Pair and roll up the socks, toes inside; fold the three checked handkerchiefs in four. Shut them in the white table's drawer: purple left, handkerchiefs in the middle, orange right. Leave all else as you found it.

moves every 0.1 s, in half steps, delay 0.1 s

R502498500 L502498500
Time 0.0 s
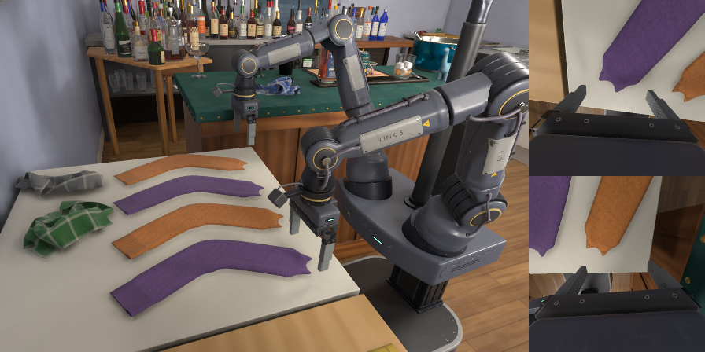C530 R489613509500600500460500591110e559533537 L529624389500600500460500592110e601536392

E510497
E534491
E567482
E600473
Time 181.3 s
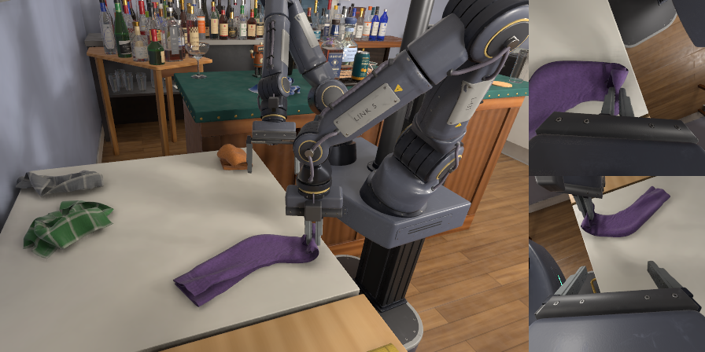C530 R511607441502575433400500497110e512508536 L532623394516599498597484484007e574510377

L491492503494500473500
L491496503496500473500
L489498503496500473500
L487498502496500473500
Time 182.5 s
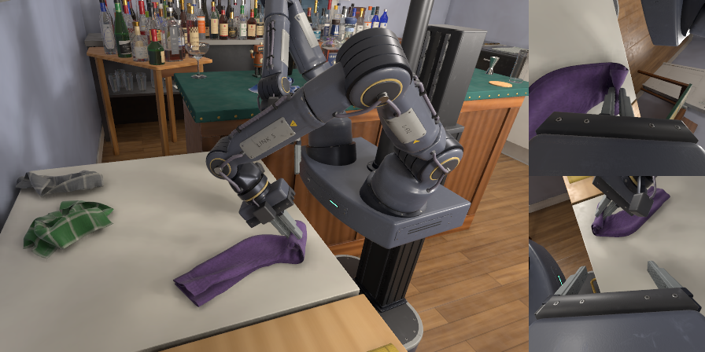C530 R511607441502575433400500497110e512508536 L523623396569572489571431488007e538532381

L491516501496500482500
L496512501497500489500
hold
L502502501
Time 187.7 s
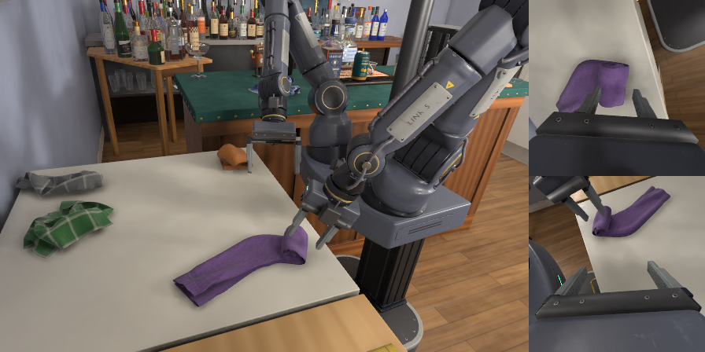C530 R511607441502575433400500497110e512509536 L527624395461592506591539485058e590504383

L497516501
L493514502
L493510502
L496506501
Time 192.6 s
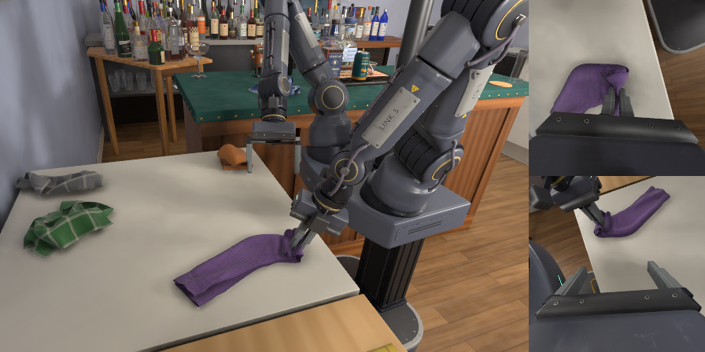C530 R511607441502575433400500497110e512508536 L524629397465593506592536485007e580505384

L530486512497500472500e513500494
R499500502 L520484509497500472500e499502497
R494500500500494500500 L508482507497496472500e487504496
R486498497498488499500 L499480504496492473500
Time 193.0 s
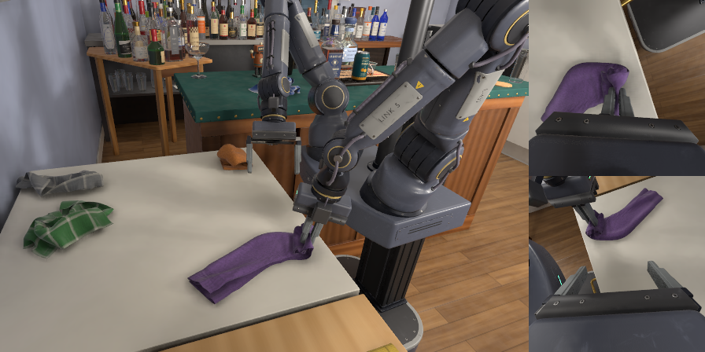C530 R511608441502575434400500496110e511509536 L530626399486599502598514485007e583506381

R475498498498486499500 L493480502496490473500
R471498499500486500500 L491480503498490474500
R470498496500486500500 L491484503499488477500
R470500494500486500500 L489486501499484478500
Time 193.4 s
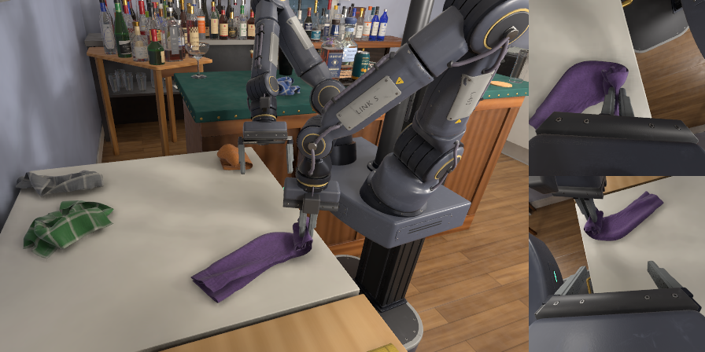C530 R505607440510574434401500486110e503517541 L528622399505600500600495492007e576508381

R472500495500486500500 L485488501499482478500
R475498494500486500500 L483490501501480479500
R475498494500486500500e470534507 L481492500502480482500
R475498494499488502500e471534505 L479492499502478482500
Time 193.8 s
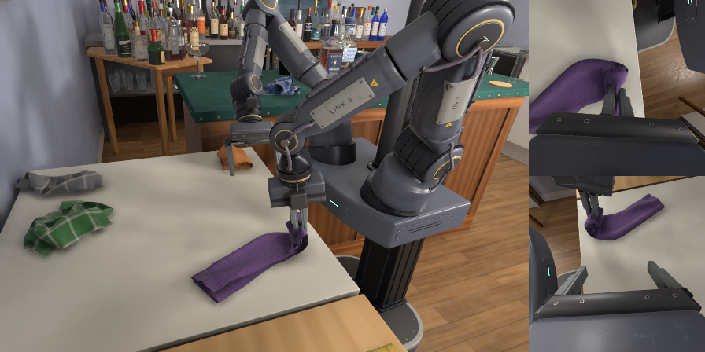C530 R499607439517574435403500475110e497524543 L524619399521598502598479506007e568511380

R475500494499488502500e474532502 L478494497502478482500
R479500493500486500500 L480496496502478482500
R481498494500486500500 L483498494504478482500
R482498496500488500500 L483500494506478483500
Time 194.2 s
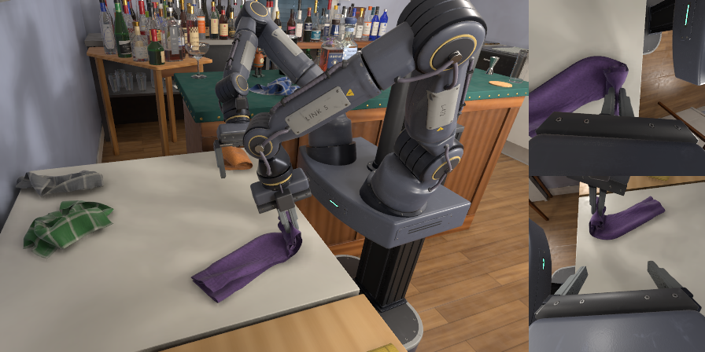C530 R493607438523574437406500466110e492530544 L520618399533594508592466521007e560516378

R483500494500490500500 L483502494506476483500
R485500495500490500500 L483504494506476483500
R487498496500488500500 L484504492507478485500
R487498496500488500500 L484506492507478485500
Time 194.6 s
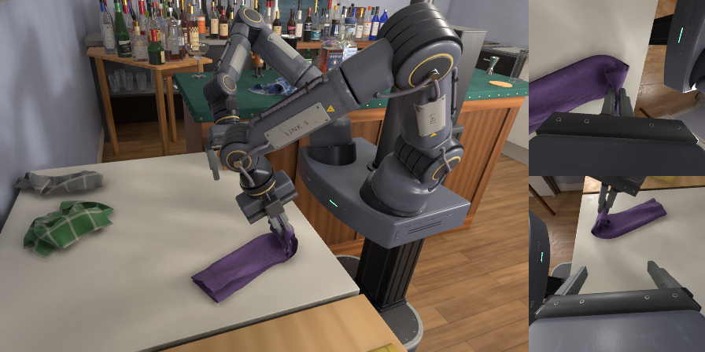C530 R489608437528574439409500458110e488535543 L516619397543588519582453534007e553522376

R487498494500490500500 L482506492506476483500
R487498494500490500500 L482506492508476484500
R487498494499490502500 L482508490510478484500
R487500494500490500500 L483512488511480485500
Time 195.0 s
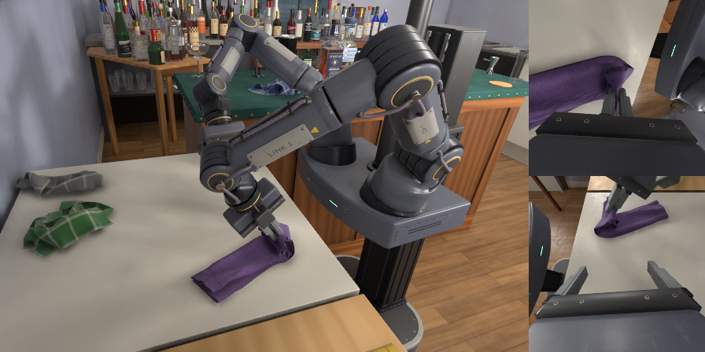C530 R486607435533574442413500450110e485538541 L511620395548582532569442544007e547529373

R489500494500492500500 L484516486511480485500
R489498494500494500500 L484518484511482485500
R492498497500494500500 L490516486508486488500
R496498499 L493510489504490493500
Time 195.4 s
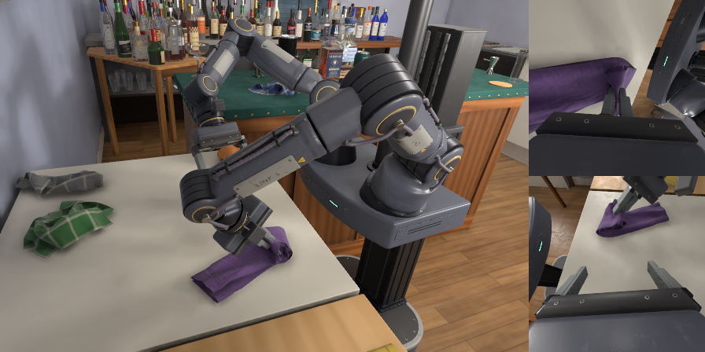C530 R484607434536574444416500446110e483540539 L508624392551574544557432547007e543537370

R498498499 L497504497
hold
R502500501 L502500501500500500500
hold
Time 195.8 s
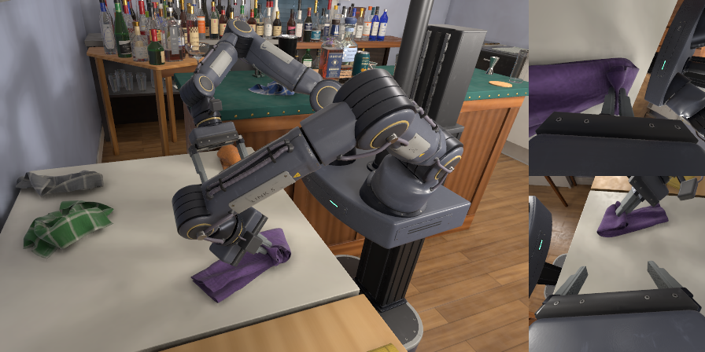C530 R483607434537574444417500445110e482541538 L507625391552571548552430548007e542540369

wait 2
L503498505
L506500508
L507500511
L506500508
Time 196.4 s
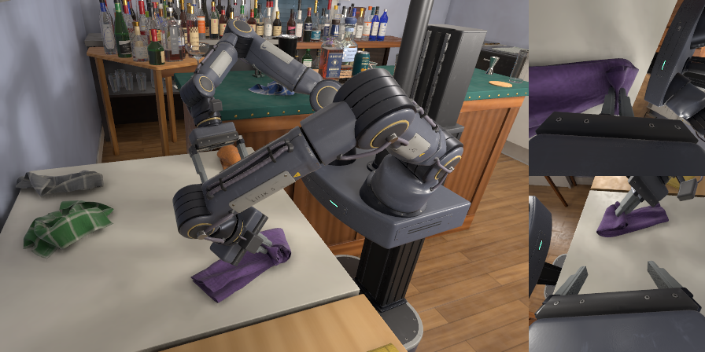C530 R483607434537574444417500445110e482541538 L507625392552571548552430548007e542540369

L504498506
hold
hold
hold
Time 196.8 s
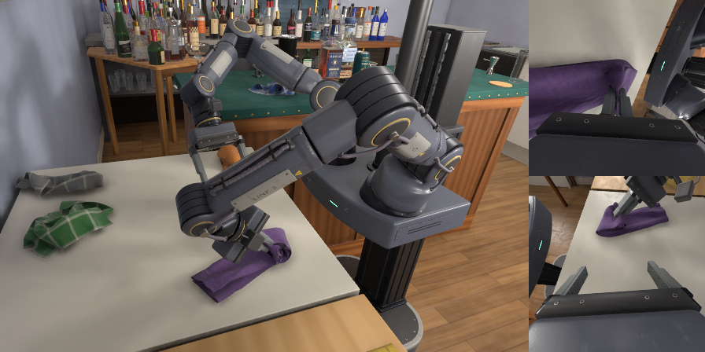C530 R483607434537574444417500445110e482541538 L508625393552571548552430548007e542539370

hold
L501496503500500500512
L503492503500500500521
L505490504
L506490502500500500518
L504490501
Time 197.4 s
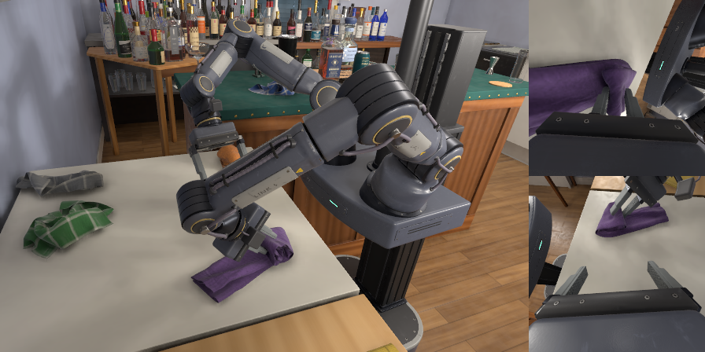C530 R483607434537574444417500445110e482541538 L508624393552571548552430548035e543538370

L503490503500500500509
L503490503
L503490503
hold
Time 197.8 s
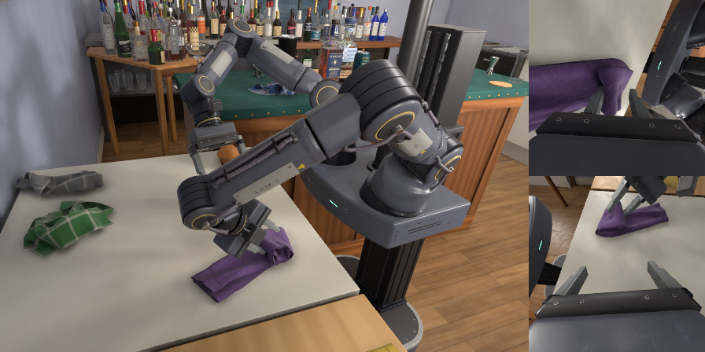C530 R483607434537574444417500445110e482541538 L508622394552571548552430548044e543537370

hold
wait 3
L499494497
L494490492500500500503
L489486488499500502500
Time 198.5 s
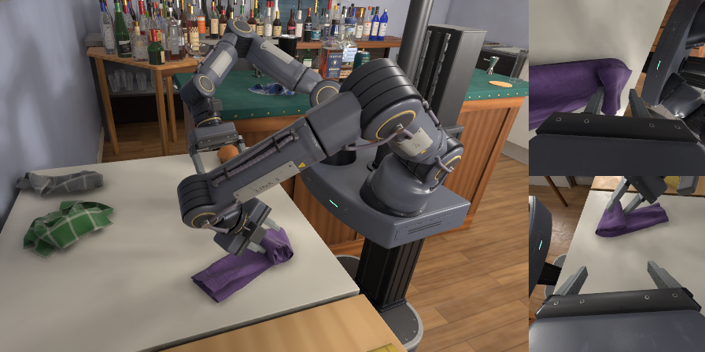C530 R483607434537574444417500445110e482541538 L508621393552571548552429548044e543537370

L485482487497500503504
L491476490493500508500
L496474494487500515505
L499470497483500520500
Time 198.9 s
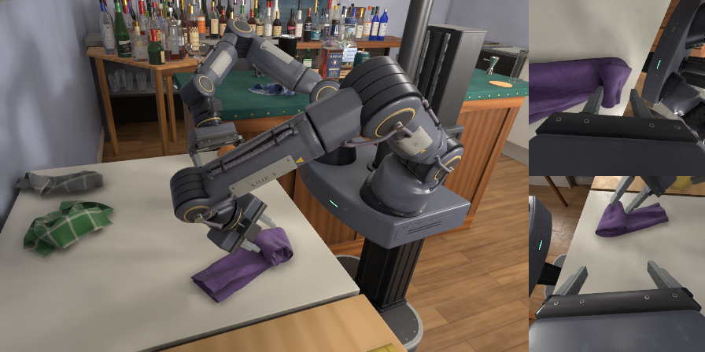C530 R483607434537574444417500445110e482541538 L505618391550573546554432550048e544535371

L499472497480500523503
L500480500480500523500
L503488503477500524504
L507492504477500524500
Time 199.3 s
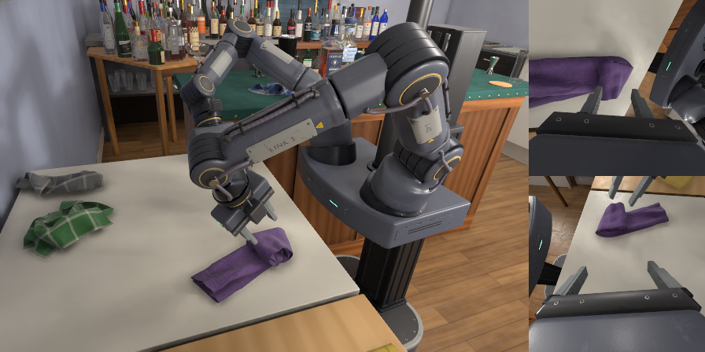C530 R483607434537574444417500445110e482541538 L505612391535588533565452559056e554521375

L509494505479500525504
L510496508480500523500
L511496510477500524504
L511498510477500524500
